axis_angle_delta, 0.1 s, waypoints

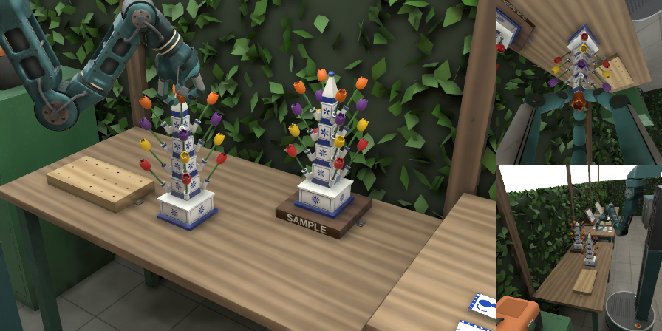R 389 -191 393, 38 34 -86, -39 90 19, 19, tips 0 -18 152, 14 8 152, -16 9 152. Base. Camera -505 -1069 836, 71 54 -45, 60 -80 -1

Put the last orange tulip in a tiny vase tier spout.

position: 0.0 0.3 -0.4; rotation: 0.53 -0.82 0.22 0.5; gripper: 0.4; thumb: 0.0 0.7 -0.3; index: -1.1 -0.6 -0.6; middle: 1.0 -0.6 -0.5
base: 0.0 0.0 0.0
